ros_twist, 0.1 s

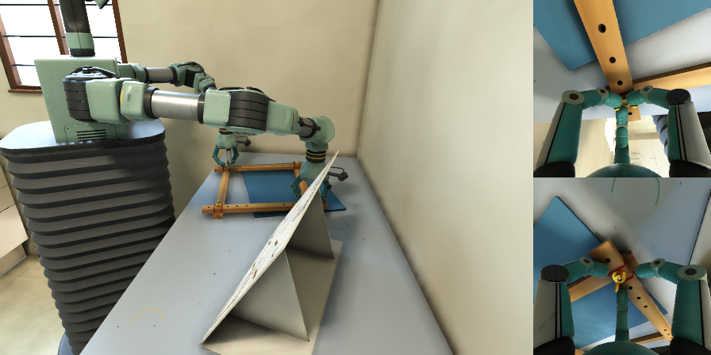R 610 -317 38, -1 0 -100, -99 -12 1, 42, tips 0 -29 133, 25 15 132, -25 15 133. L 459 110 29, -1 1 -100, -10 -99 -1, 10, tips 0 15 131, 8 -5 130, -12 -7 132. Base. Camera 131 -1026 500, 38 83 -41, 91 -40 1

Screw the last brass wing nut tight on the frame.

right_twist: {linear: {x: 0.008, y: -0.004, z: 0.002}, angular: {x: 0.00, y: 0.01, z: 2.20}}
right_gripper: {position: 0.042}
right_thumb: {thumb_x: 0.000, thumb_y: 0.000, thumb_z: 0.000}
right_index: {index_x: 0.000, index_y: 0.000, index_z: 0.000}
right_middle: {middle_x: 0.000, middle_y: 0.000, middle_z: 0.000}
left_twist: {linear: {x: 0.000, y: 0.000, z: 0.000}, angular: {x: 0.00, y: 0.00, z: 0.00}}
left_gripper: {position: 0.000}
left_thumb: {thumb_x: 0.000, thumb_y: 0.000, thumb_z: 0.000}
left_index: {index_x: 0.000, index_y: 0.000, index_z: 0.000}
left_middle: {middle_x: 0.000, middle_y: 0.000, middle_z: 0.000}
cmd_vel: {linear: {x: 0.000, y: 0.000}, angular: {z: 0.00}}
